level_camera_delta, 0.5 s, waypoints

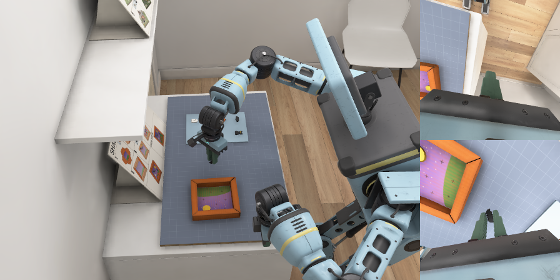R -20 1202 1136, 0 100 0, -70 -1 71, 15. L 143 1145 730, 0 100 0, 4 0 -100, 0. Base. Camera 1279, -2 70 72, 100 2 0

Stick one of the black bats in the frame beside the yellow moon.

R510506360500568500496 L500500500500500500500 B500500500
